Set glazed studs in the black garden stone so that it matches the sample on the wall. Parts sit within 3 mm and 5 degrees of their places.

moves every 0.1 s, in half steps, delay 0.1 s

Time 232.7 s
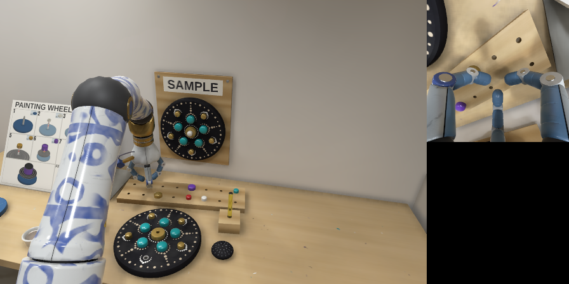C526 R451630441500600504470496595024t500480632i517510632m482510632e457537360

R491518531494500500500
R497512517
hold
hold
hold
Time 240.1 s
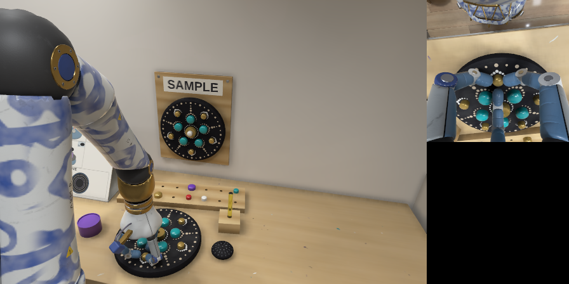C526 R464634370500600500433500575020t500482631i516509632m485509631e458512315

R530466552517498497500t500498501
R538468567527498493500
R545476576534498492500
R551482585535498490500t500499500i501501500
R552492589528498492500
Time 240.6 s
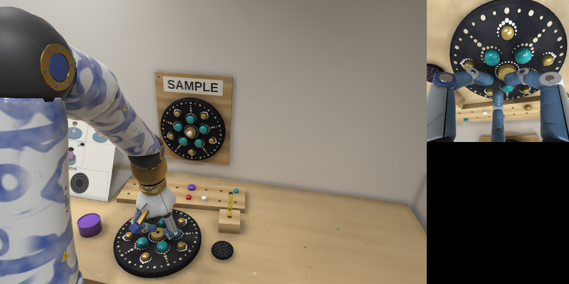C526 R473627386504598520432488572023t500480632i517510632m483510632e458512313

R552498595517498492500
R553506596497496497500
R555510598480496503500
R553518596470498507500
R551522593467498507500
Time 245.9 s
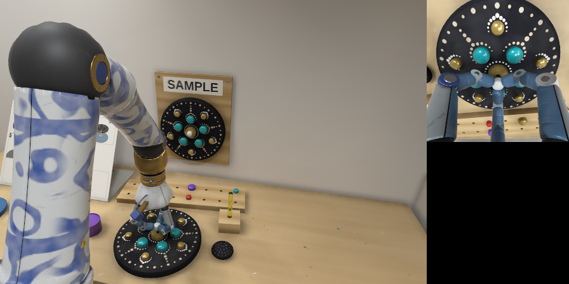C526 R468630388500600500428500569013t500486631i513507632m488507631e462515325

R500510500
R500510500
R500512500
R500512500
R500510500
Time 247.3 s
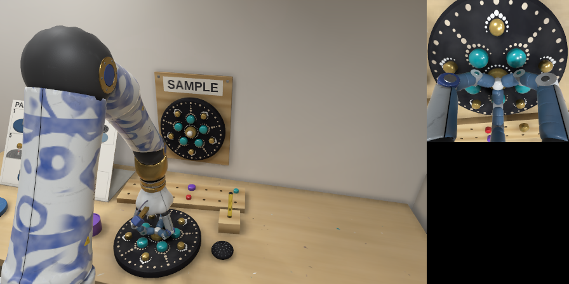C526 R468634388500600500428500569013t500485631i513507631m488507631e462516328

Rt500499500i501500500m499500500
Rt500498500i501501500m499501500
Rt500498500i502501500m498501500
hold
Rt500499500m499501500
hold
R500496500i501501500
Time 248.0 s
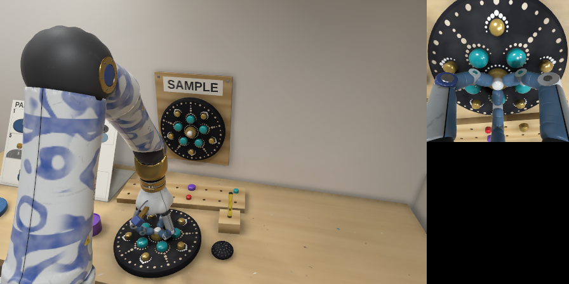C526 R468634388500600500428500569018t500483631i515508631m486508631e462516328

R500482500
R500468497m499501500
R500460492507500499500t500499501i501500501m499501501
R499450484514500497500m498501501
R496436476521500496500i501500501
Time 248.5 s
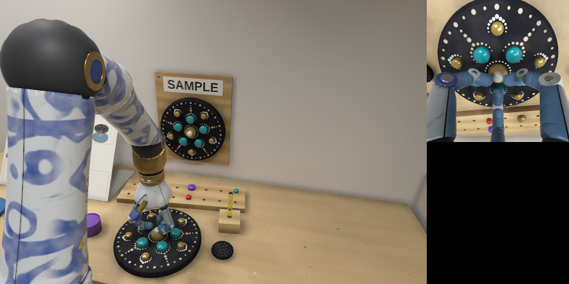C526 R468628387501600504428498569020t500482632i516509632m485509632e461515323

R494426472525500497500
R496420470527500496500
R496422470527500496500
R497436475521500496500
R497452480514500497500
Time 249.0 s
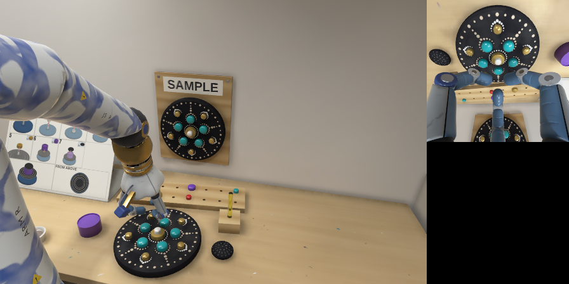C526 R467608380505596527427485567021t500482632i516509632m484510632e450510295

R499468490507500499500
R499482493
R500492497
hold
hold
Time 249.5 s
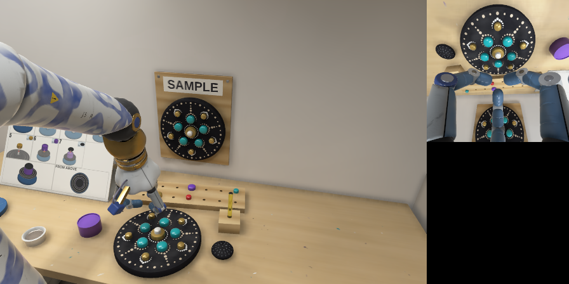C526 R467602378506595532427482566021t500482632i516509632m484510632e446512285

hold
hold
hold
hold
hold
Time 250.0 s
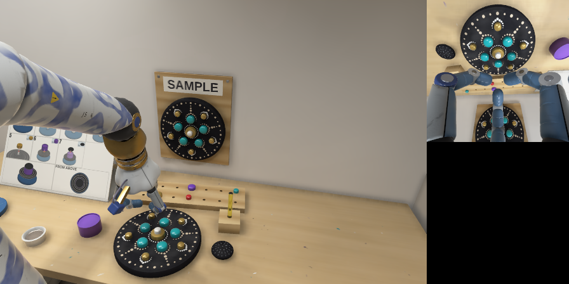C526 R467602378506595532427482566021t500482632i516509632m484510632e446512285

hold
hold
hold
hold
hold
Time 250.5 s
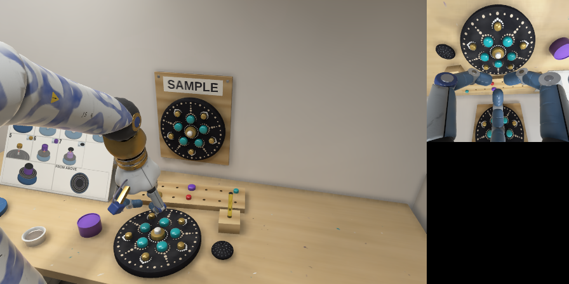C526 R467602378506595532427482566021t500482632i516509632m484510632e446512285

done
